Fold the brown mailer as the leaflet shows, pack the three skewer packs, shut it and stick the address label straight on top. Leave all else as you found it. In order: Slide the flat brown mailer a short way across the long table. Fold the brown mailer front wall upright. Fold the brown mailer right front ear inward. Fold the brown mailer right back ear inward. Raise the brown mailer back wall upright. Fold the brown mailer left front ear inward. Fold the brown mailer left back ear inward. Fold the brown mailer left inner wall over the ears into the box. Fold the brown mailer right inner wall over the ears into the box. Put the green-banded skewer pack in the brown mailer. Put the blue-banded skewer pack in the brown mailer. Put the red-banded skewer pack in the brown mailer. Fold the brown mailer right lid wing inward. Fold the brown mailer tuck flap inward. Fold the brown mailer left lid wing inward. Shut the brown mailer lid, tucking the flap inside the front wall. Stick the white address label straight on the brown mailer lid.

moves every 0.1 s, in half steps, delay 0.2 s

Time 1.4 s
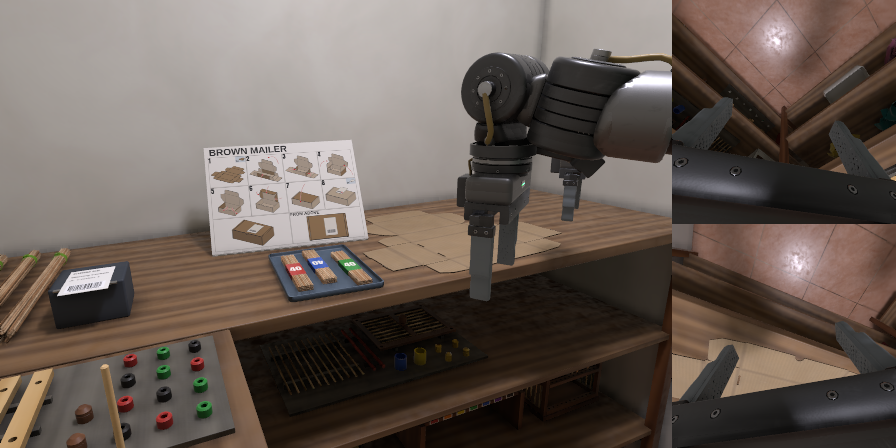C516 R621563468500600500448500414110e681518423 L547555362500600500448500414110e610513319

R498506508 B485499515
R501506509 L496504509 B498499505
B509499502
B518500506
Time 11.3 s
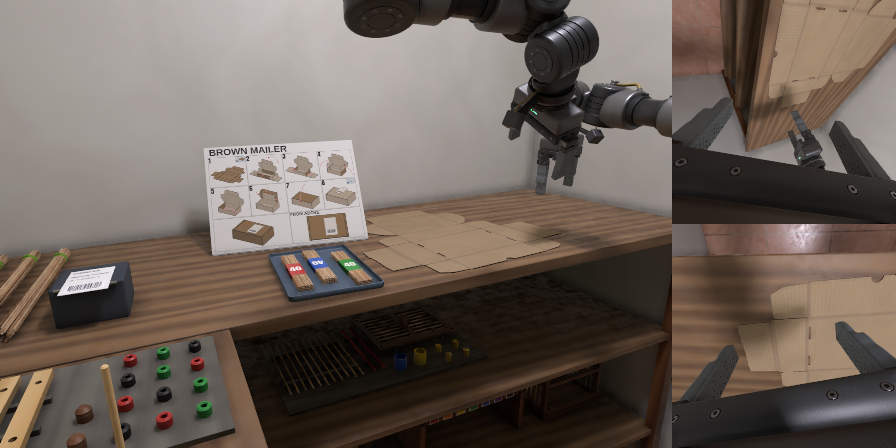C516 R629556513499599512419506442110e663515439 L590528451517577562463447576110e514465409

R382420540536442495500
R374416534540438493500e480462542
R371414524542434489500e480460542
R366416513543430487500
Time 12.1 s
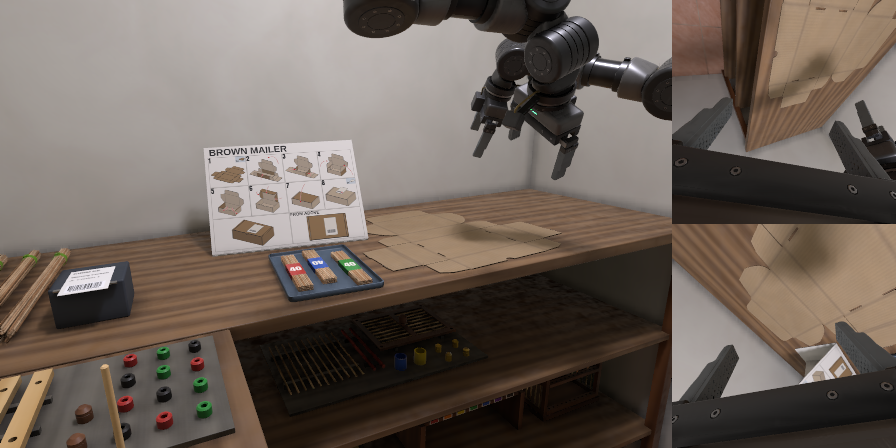C516 R582526525481583553487552415110e655498456 L590528451517577562463447576110e514465409

R414470476543428466500e489434541
R431484477541430463500e491432540
R452498481536434458500e494432538
R470510487532438456500e494434534 L500500500
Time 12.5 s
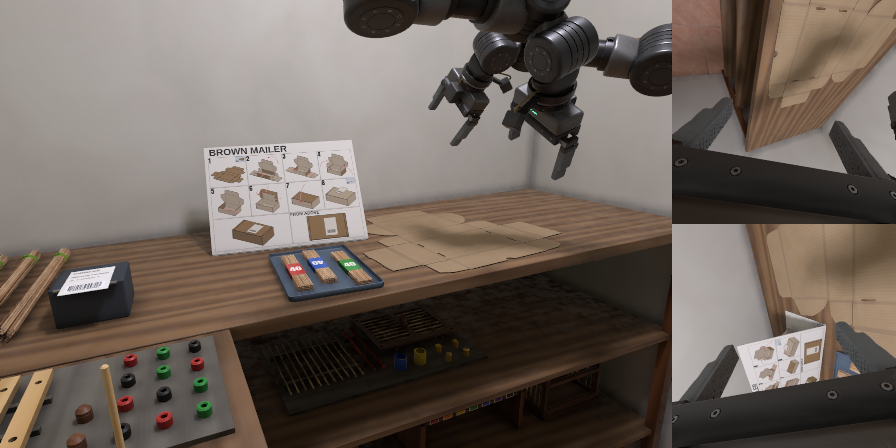C516 R560516521466569564543572446110e651482466 L590528451517577562463447576110e514465409

R490518499531444454500e497434532
R508522509530448455500e503438529
R523526517527454454500e503440526
R536526526522460455500e504440523
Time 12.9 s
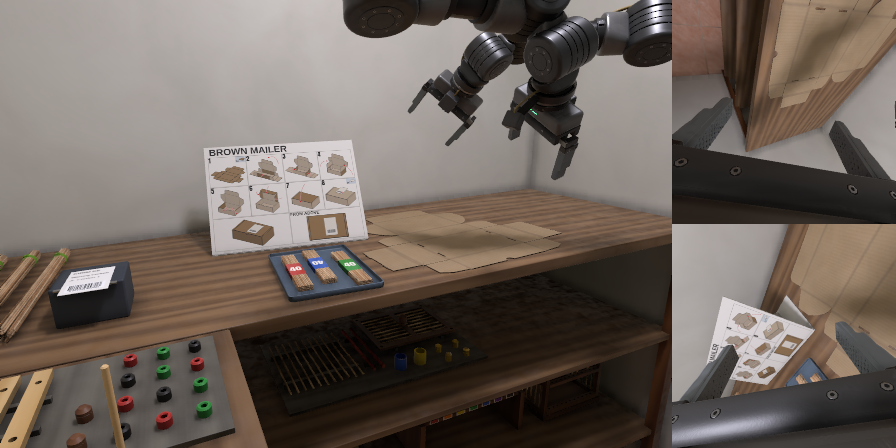C516 R555518519460565564578561488110e650470473 L590528451517577562463447576110e514465409

R546524531519466457500e504448519
R552518537517470458500e505450516
R554516538515476461500e505456513
R555510540511480466500e504458511
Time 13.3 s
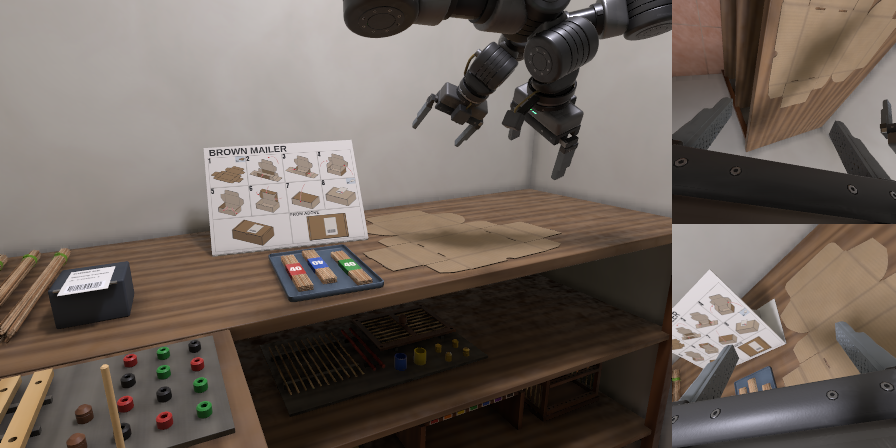C516 R563524524463567564592533519110e651459477 L590528451517577562463447576110e514465409

R553508536508484470500e506462510
R547504533508488474500e505466509
R538502526507492480500e503476505
R529500518504494486500e502482503
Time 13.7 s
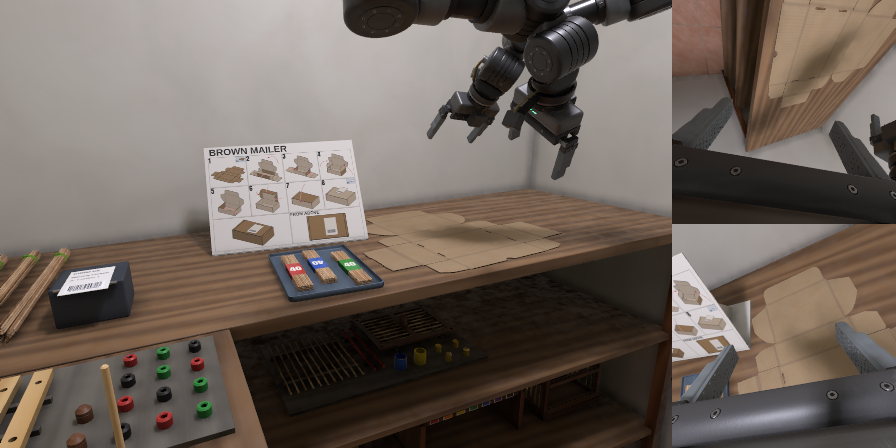C516 R573526532470570565594510533110e653451479 L590528451517577562463447576110e514465409

R519498512502498492500e501490502
hold
hold
hold
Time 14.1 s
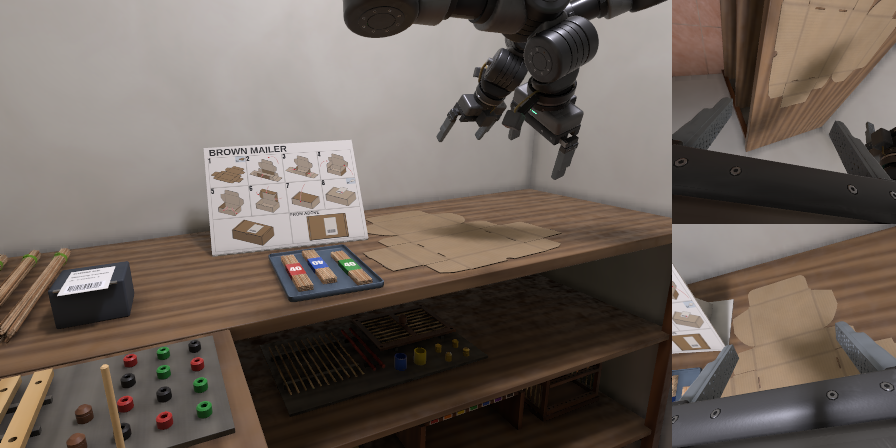C516 R579526536474571566593500537110e653449479 L590528451517577562463447576110e514465409

hold
hold
R502504499 L500504500
R502514499e500514500 L500514500e500512500
R500528500e500528500 L500528500e501526502
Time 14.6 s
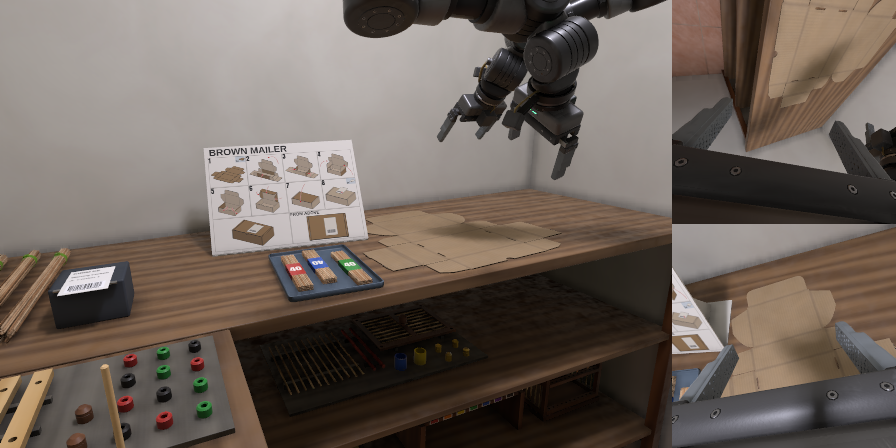C516 R578526536474571566593500536110e653449479 L590529451517577562463447576110e514465409

R500540500e500540500 L500538500e501538502
R498548501e500548500 L500548500e498550497
R500554500e499552498 L500556500e496556493
R500552500e499550498 L500552500e497552495
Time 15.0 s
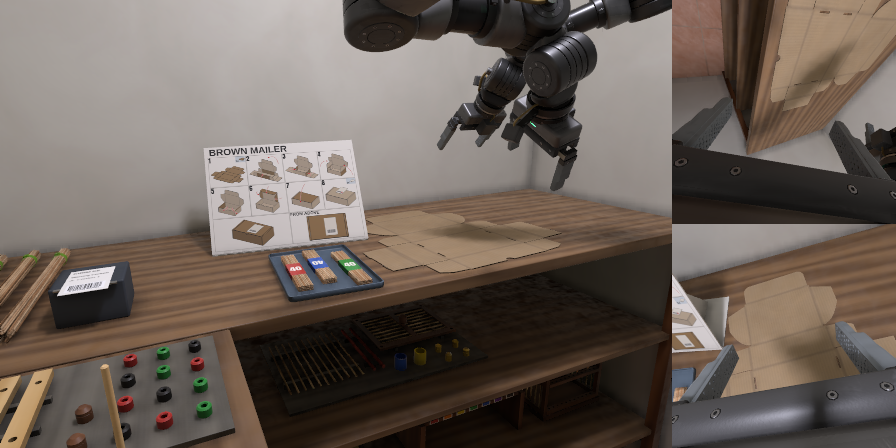C516 R579533536474571566593500536110e653456479 L590536451517577562463447576110e514472409

R499546498e500544500 L500544500e499546498
R499542498e500542500 L500542500e500544500
R502544499e500544500 L502544499e500546500
R502542499e500542500 L500542500e500542500
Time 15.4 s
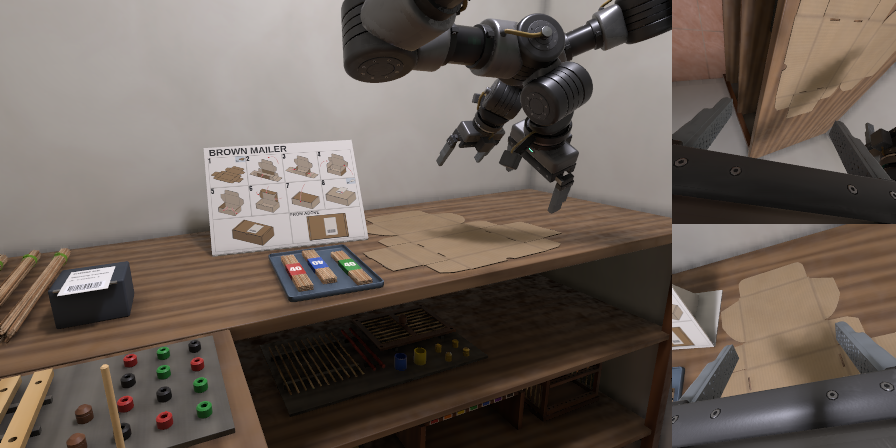C516 R578543536474571566593500536110e652466479 L590546451517577562463447576110e514483408

R500540500e500542500 L500540500e501540502
R500544500e500546500 L500544500e500544500
R500544500e500544500 L502542499e500544500
R500540500e500540500 L500540500e500540500
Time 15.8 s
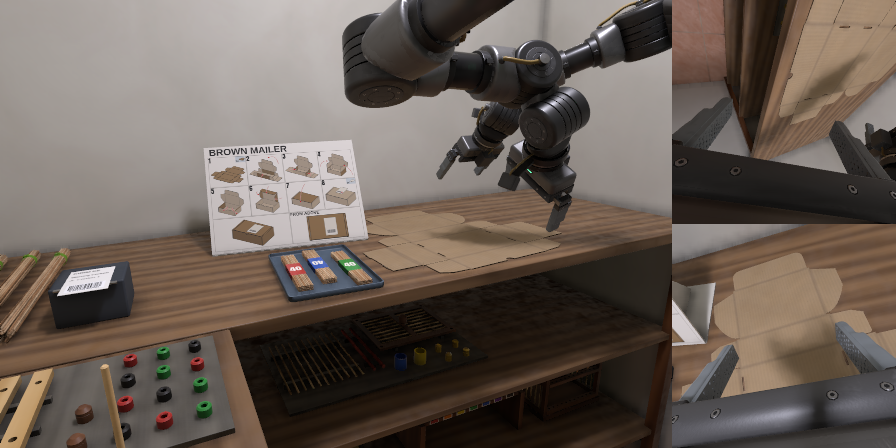C516 R578551536474571566593500536110e653472479 L590554451517577562463447576110e514489408

R500538500e500538500 L500538500e500538500
R500538500e500540500 L499540498e500540500
R500542500e500542500 L499542498e500542500
R500542500e500542500 L500542500e500542500
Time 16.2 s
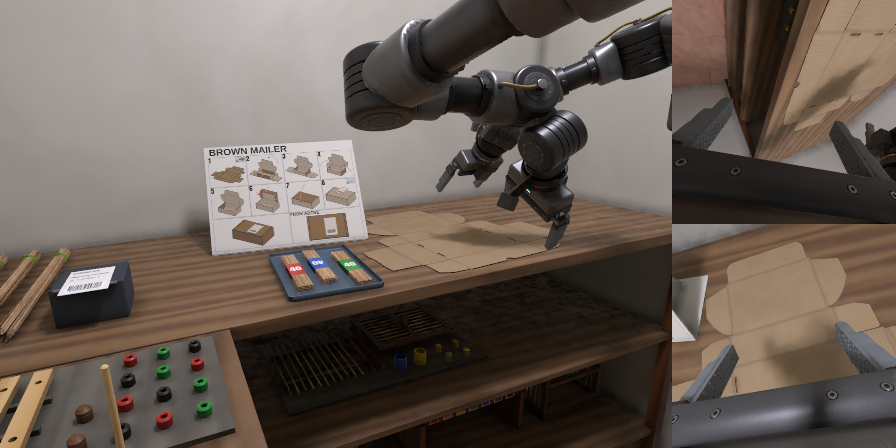C516 R578559536474571566593500536110e653480479 L590562451517577562463447576110e514497408

R500540500e500540500 L500540500e501540502
R502538499e501540502 L500538500e502538503
R502530499e504536502 L500530500e503530510
R500520500e503526501 L500520500e504520507
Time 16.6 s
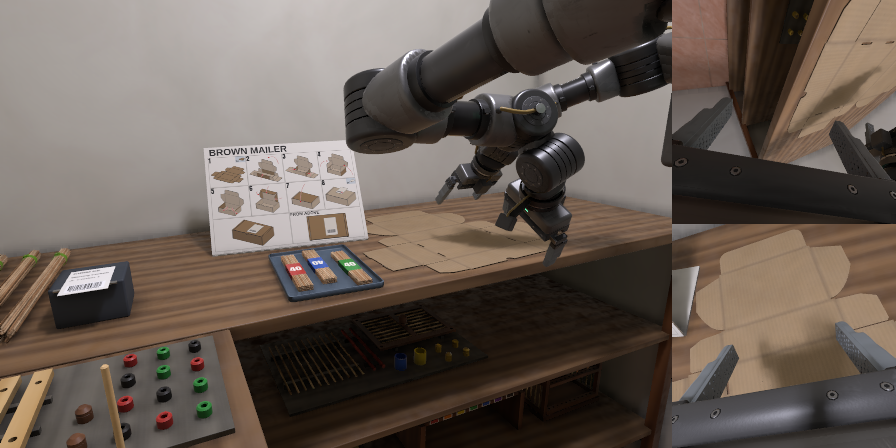C516 R578568536474571566593500537110e653491479 L590571451517577562463447576110e514508408

hold
hold
hold
hold
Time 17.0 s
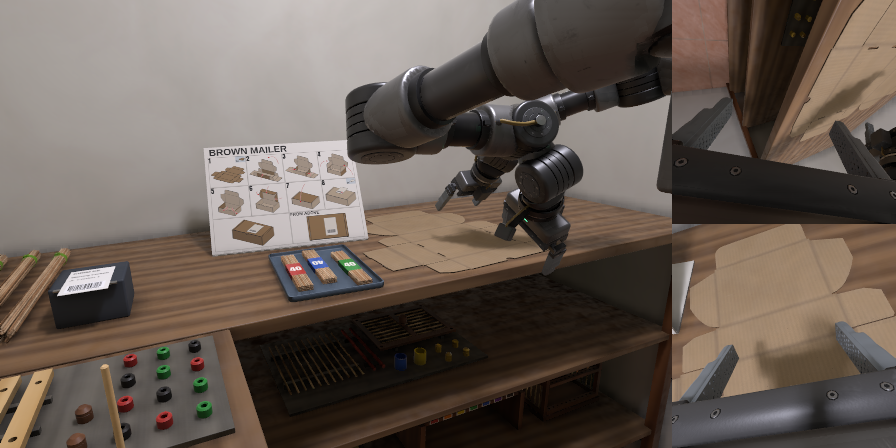C516 R578571536474571566593500536110e653494479 L590573451517577562463447576110e514510409

hold
R506540499499498498460
R510576497499498498460
R510594497499498498460
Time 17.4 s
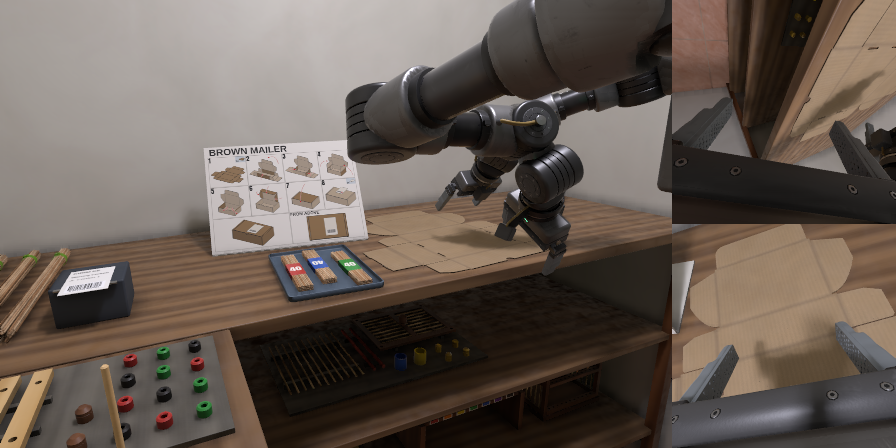C516 R579573536474571566593500537110e653495479 L590574451517577562463447576110e514510409

R506582499502500499460
R503564498502500499468
R501546497
R502524499
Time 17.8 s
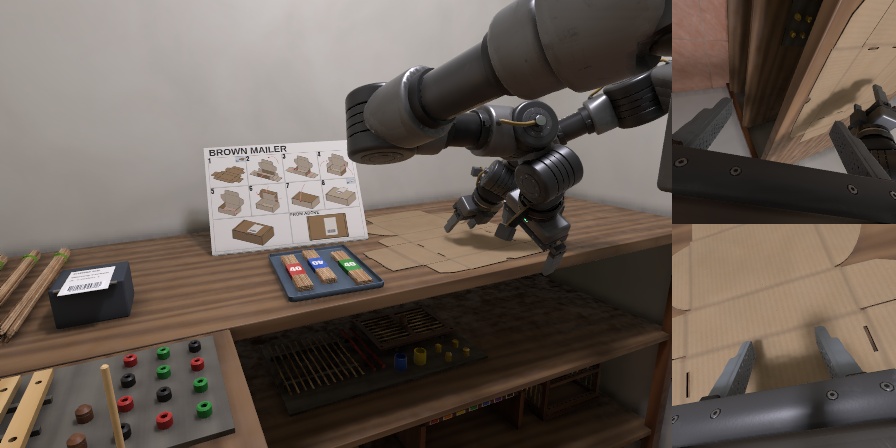C516 R580588536474571565593499537061e651504477 L590574451517577562463447576110e514510409

hold
R503516498497498499500
hold
hold
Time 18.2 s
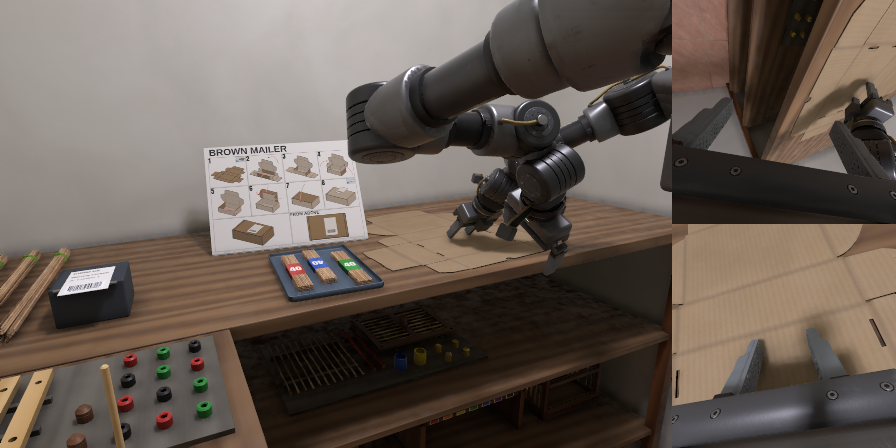C516 R580591535473570566593500538050e651508475 L590573451517577562463447576110e514510409

hold
R505516493
R508516486496500498500
R518516476490500494500
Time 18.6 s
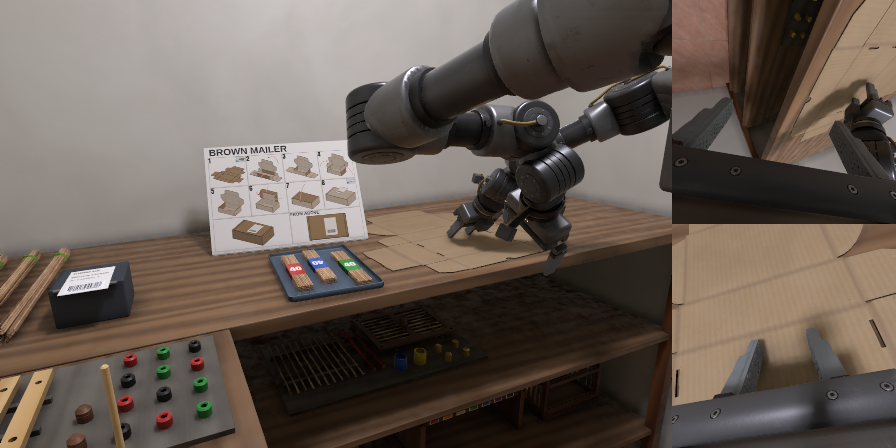C516 R580591535473570566593500538050e651507476 L590573451517577562463447576110e514510409

R524516465484500493500
R527518459481500490500
R530518452479500491500
R531518450479500491500
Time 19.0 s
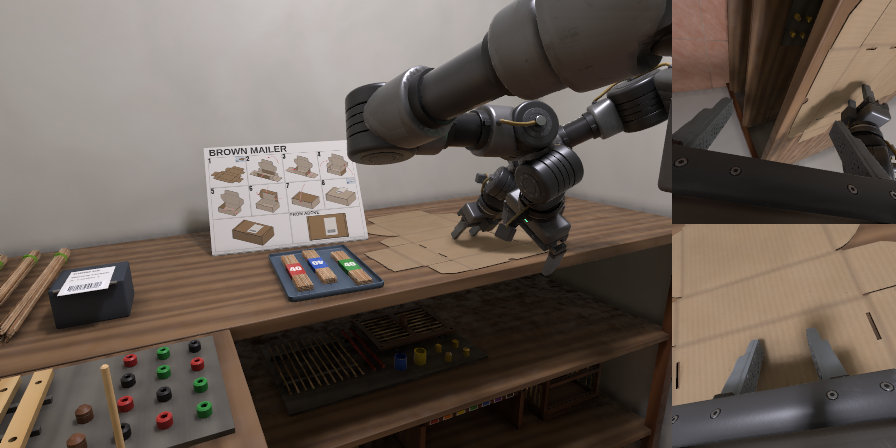C516 R583591530475574562593500537050e654506477 L589574451517577562463447576110e514510409

R531518450478500490500
R530518452478500490500
R530518452478500490500
R531518450479498491500e510490506
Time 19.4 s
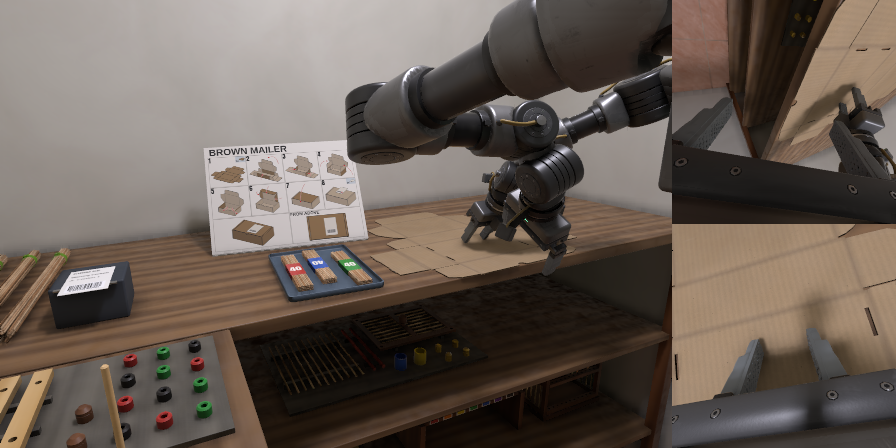C516 R588591522479582553593500537050e658504479 L590574451517577562463447576110e514510409

R531516450479498491500e512492505
R534516450479500491500
R532516451481500490500
R532518451481500490500
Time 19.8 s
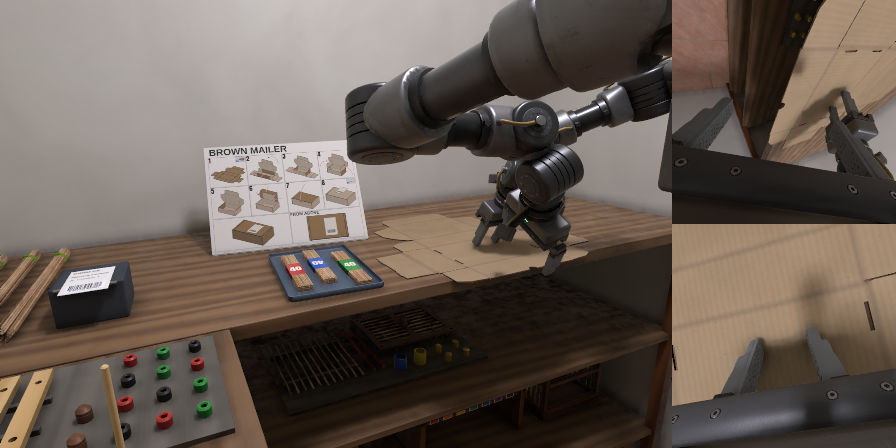C516 R593591514482588543593500538050e661501480 L590573451517577562463447576110e514510409

R530518452481500490500
R532518451479500491500
R532518451479500491500
R532518451479500491500
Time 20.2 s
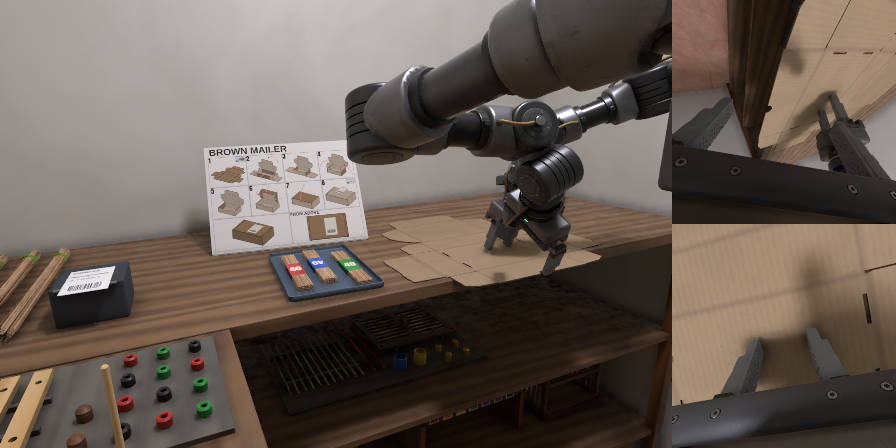C516 R598592505486593534593500538050e663501481 L589574451517577562463447576110e514510409

R531518450481500490500
R534516450481500490500
R534516450481500490500
R530516455482500492500
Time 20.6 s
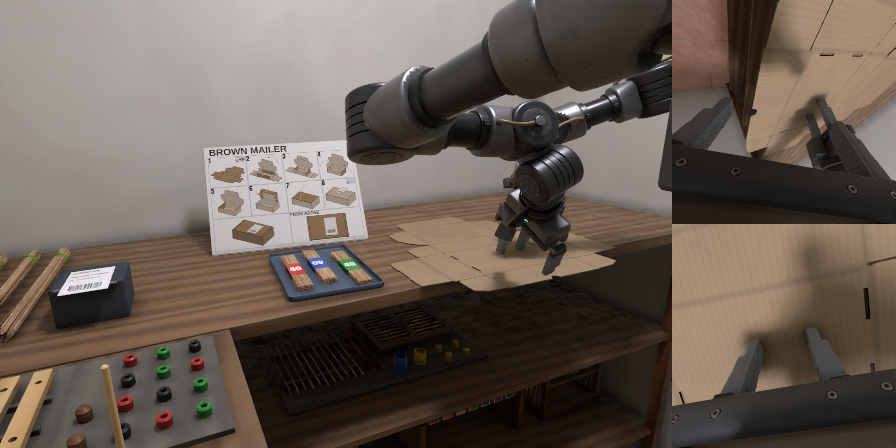C516 R602592498490596525593500537050e665500481 L590574451517577562463447576110e514510409

R525516460484498493500
R521516469487500494500
R518516478491500496500
R513514486494500497500
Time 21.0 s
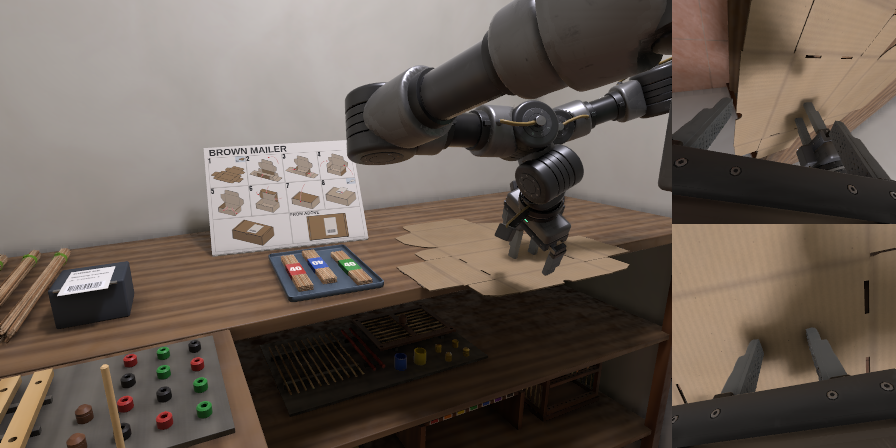C516 R607592491494599516593500538050e667501482 L589574451517577562463447576110e514510409

hold
hold
hold
L530526496500510500475
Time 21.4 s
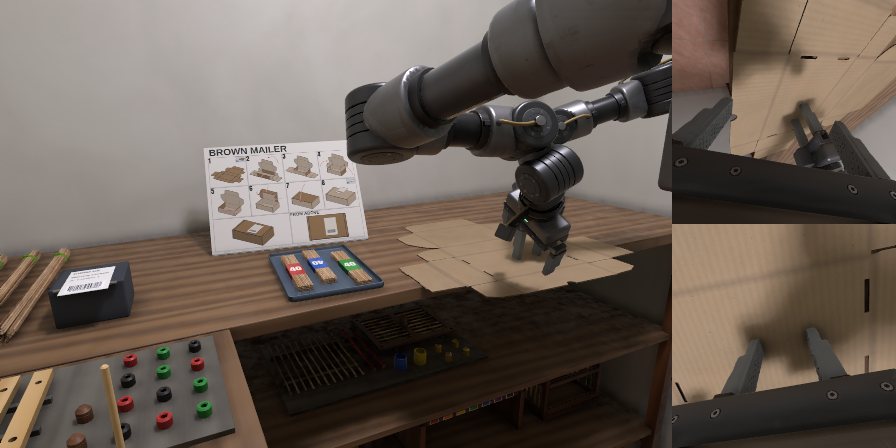C516 R608592489494599514593500537050e667501482 L589574451517577562463447576110e514510409

L556554498500518500500
L562574511500518500500e521570481
L548576530500512500500e524556486
L536576546e528546493
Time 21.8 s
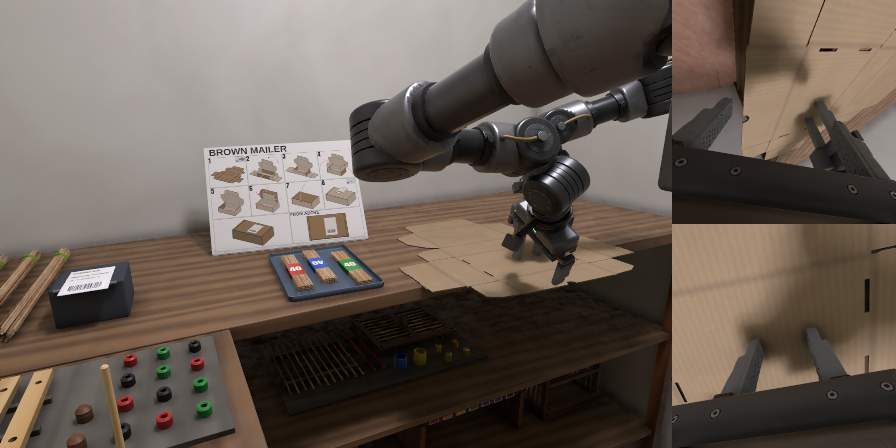C516 R608592489495599514593500537050e667501482 L598582451522577560470447579095e517519407

L527570551499502498460e531536498
L515532538502500499460
L505490520502500499460
L499464519502498499460
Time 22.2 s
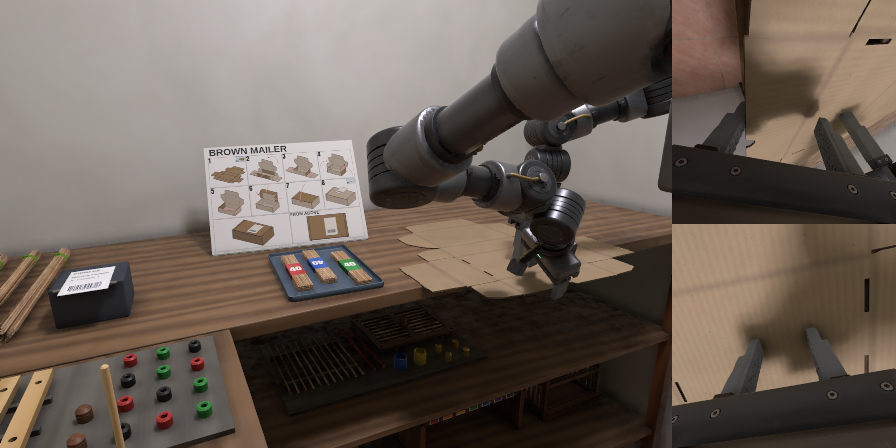C516 R608592489495599514593500537050e667501482 L603595458524578558472448581066e521526406

L496462516502498499460
L498462513502498499460
L495464512500498500469
L498476508
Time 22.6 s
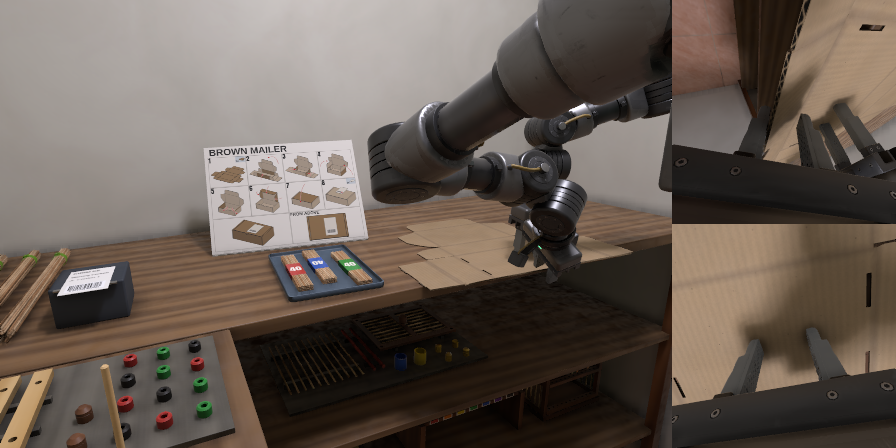C516 R608592490495599514593500537050e667501482 L604589459524577559472447580024e522524407

hold
L501498495
R503514501
R503514501
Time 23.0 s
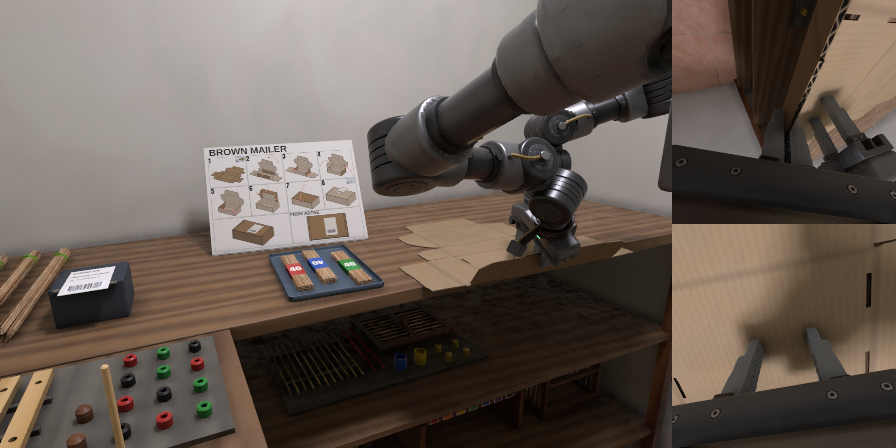C516 R608592489495599513593500538050e667501482 L603585461523577560472446580003e522522409

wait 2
R508470502500500504460
R516430504501500509460e541450515 L501498497
R537404504503502512460e569424520 L500502504499498498500
R565416493503502512465e594428515 L500504512499496498500
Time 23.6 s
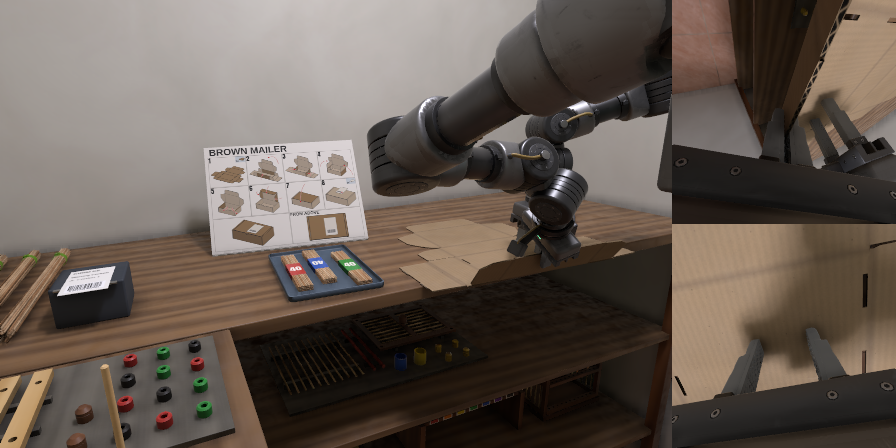C516 R609586489492599513593502538035e671497483 L603585460523577559472447580003e522522409

R586444485503502512500e617456506 L499506514499494498500
R599468480500500512500e627476496 L497508515499494498500
R607480477499500510500e634494485 L499508510
R605482478500500512500e637494474
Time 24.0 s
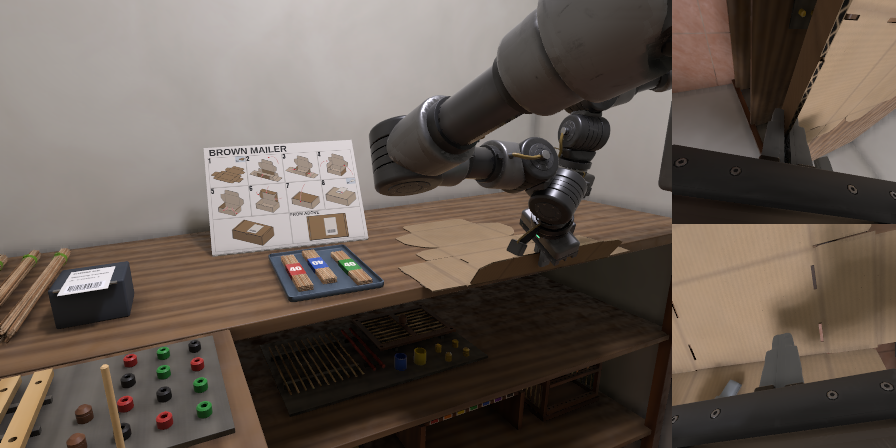C516 R625574487484598515592510537000e693487485 L603585463521577561469446579003e524522410

R604488477500500512500
R602500469500500512500
R584524458500500512500
R560554452500502512500
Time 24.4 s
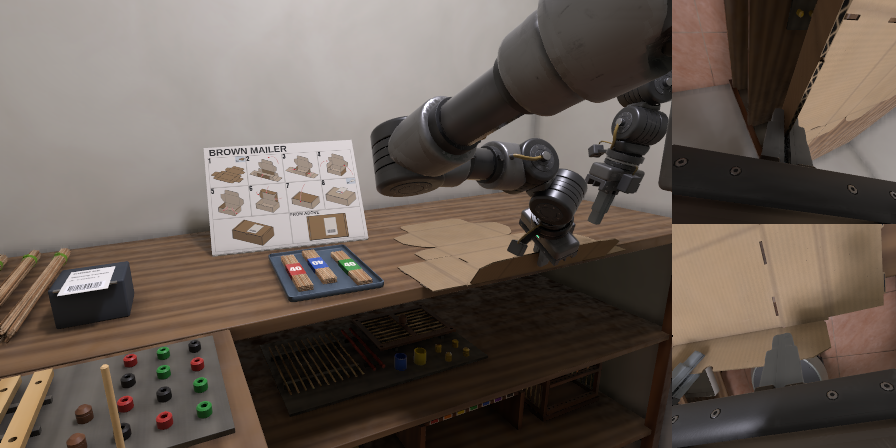C516 R643571482477596515591516537000e713486481 L603585463521576561469446578003e524522409

R526582469502502511500
R498586497502500511500
R487550526496498505500
R492502546490498499500
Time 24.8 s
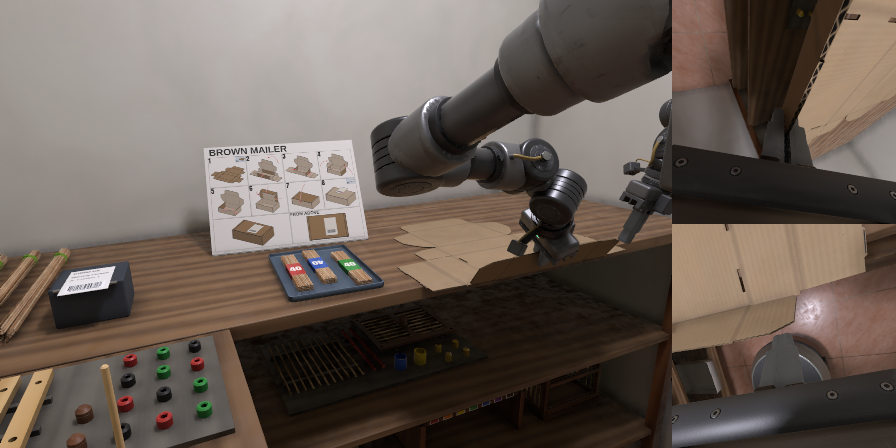C516 R653583475470594516590523536000e732494472 L603585463521576561469446578003e523522409

R485472555486496496500
R475466549487496494500
R460468539494498490500e436472537 L498506501
R448472530503500485500e418472543
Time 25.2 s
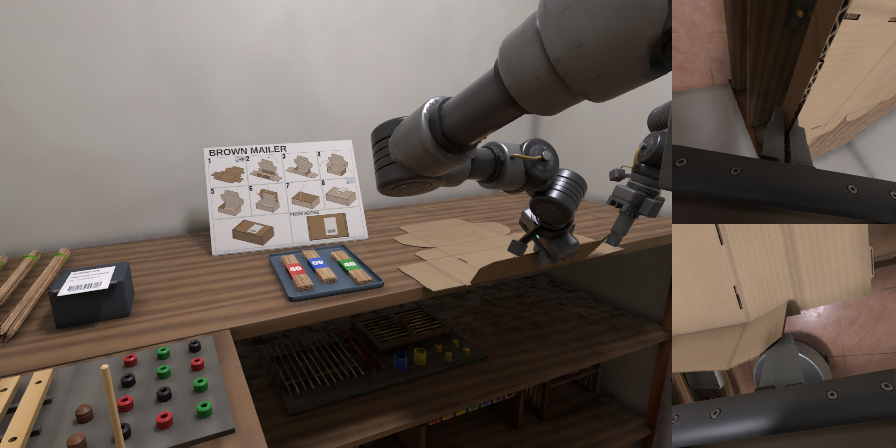C516 R651583483469595509589525537000e730496472 L603585463521576561468446578003e524522409

R441478518508500482500
R439484505508500482500
R440492493509500479500
R442498483509500479500
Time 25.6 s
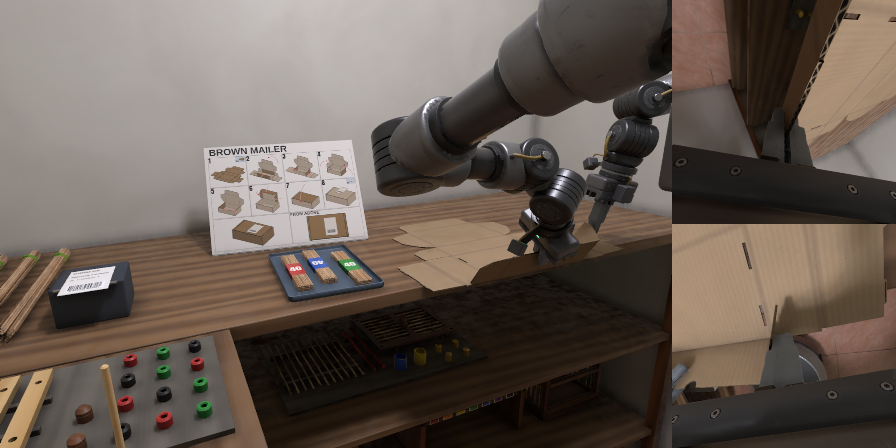C516 R640578488481598511592514538000e710490481 L603585464521576561468446578003e524522410

R446506471508500482500e385490518
R450512462506500487500e396480512
R463520452e421494504
R475524450501500497500e450508501
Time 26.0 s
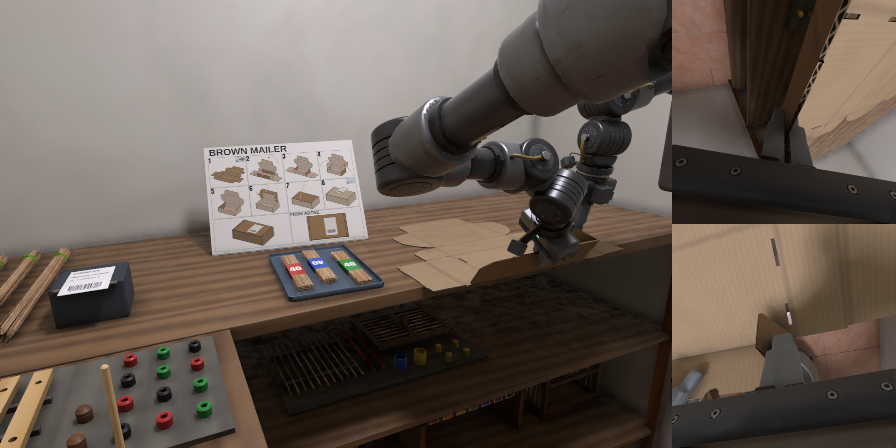C516 R630578484492598515593502538000e693489485 L603585464521576561468446578003e524522410

R489520465 L500506500497500499500
hold
hold
hold
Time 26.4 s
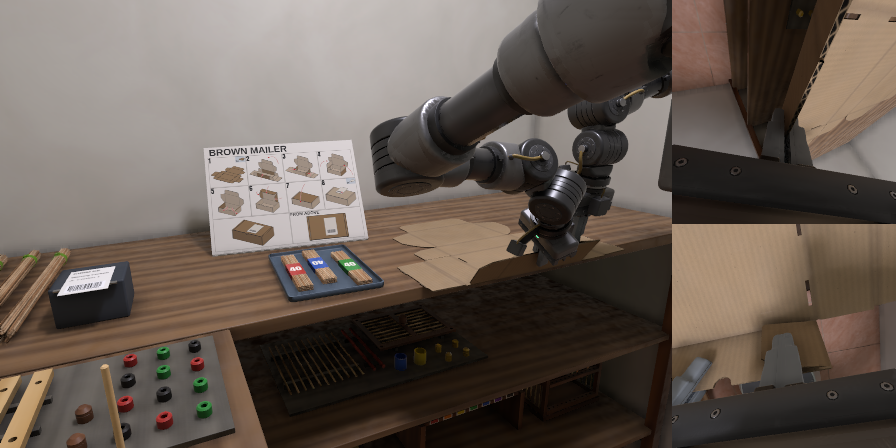C516 R626582476494598517593499538000e681488485 L603585463521576561469446578003e523522409

hold
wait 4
R497460506505482501500e504460502
R495420515510462501500e508416502 Le503494505
R494396522515448503500e525400499
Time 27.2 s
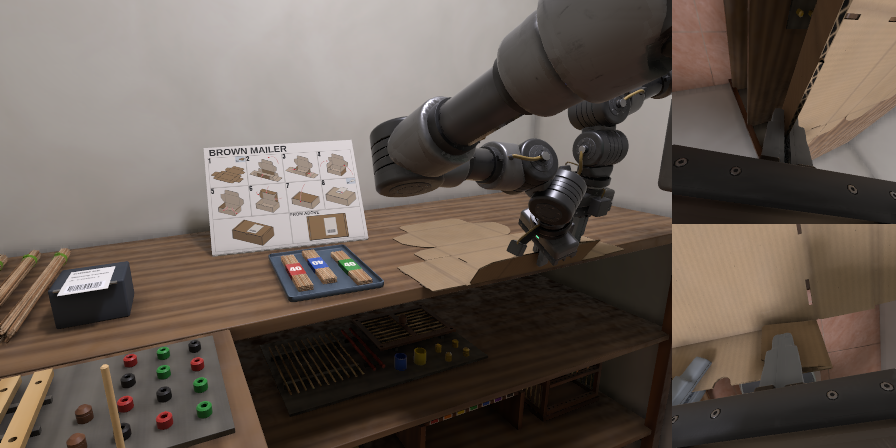C516 R626582476494598516592499539000e681487485 L603585463521576561469446578003e523522409

R497400532515444503500e541418495
R507426556517442502500e570454494
R516452583515442503500e587486491
R527482598515444503500e600514489
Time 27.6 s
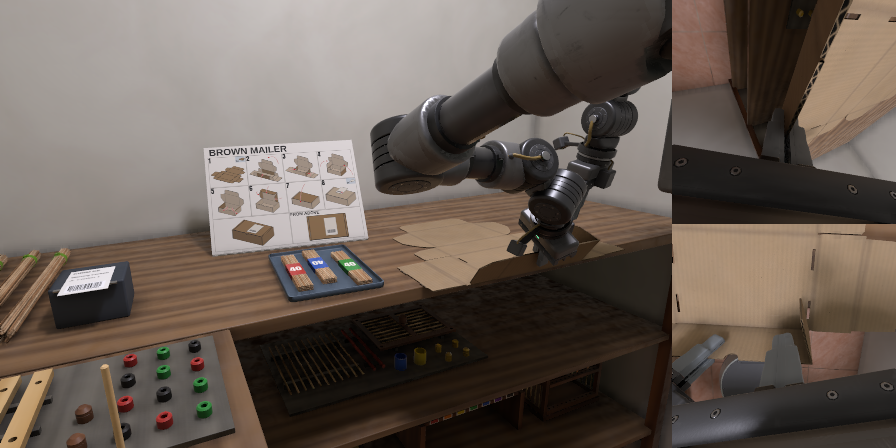C516 R625564480486597522576496564000e686473485 L603585464521576561469446578003e524522410

R530498603515446503500e591526486
R530518600515448503500e575534487
R528532597515448503500e557532488
R527548591515448503500e547540489
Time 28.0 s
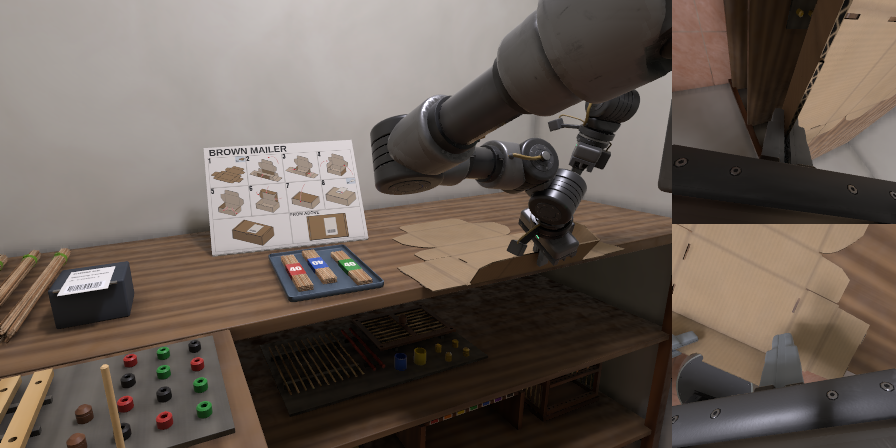C516 R630559500474593525543488590000e707474483 L603585464521576561468446578003e523522410

R524558585515448503500e531540494
R524562581515450503500
R523562579515450503500
R521558573515454503500
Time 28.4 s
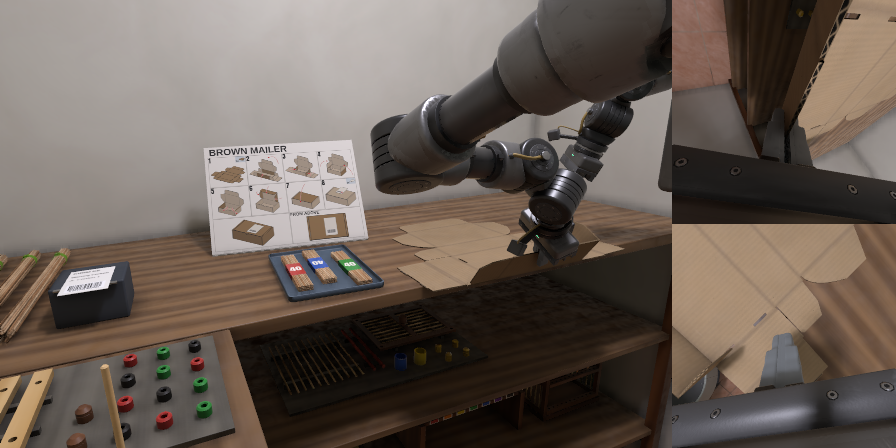C516 R635568518464591523510479597000e713482481 L603585464521576561468446578003e523522410

R517550562514460504500
R513536543510472501500
R507524528505482501500
R503512512503490501500
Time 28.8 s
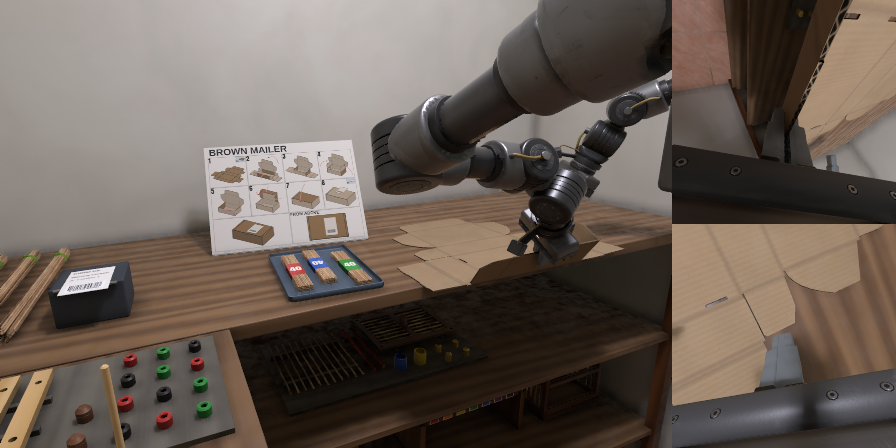C516 R639578530457588520484471594000e711487481 L603585464521576561468446578003e524522410

hold
hold
hold
R499500503
